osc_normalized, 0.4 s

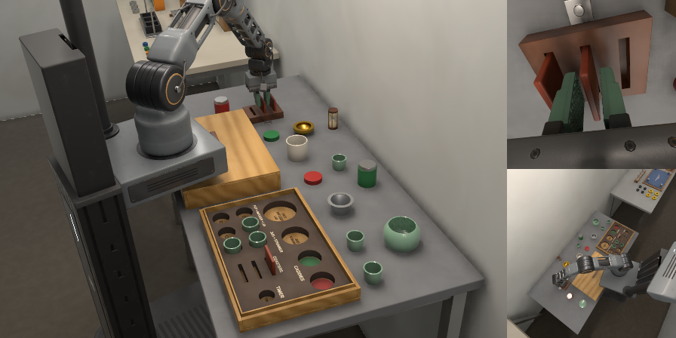R 508 275 857, -1 0 -100, -97 26 1, 20. Base. Camera -351 -1250 1725, 39 74 -55, 86 -51 -7

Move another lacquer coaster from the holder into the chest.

[0.001, -0.001, -0.001, 0.000, 0.000, 0.000, 0.86, 0.000, 0.000, 0.000]
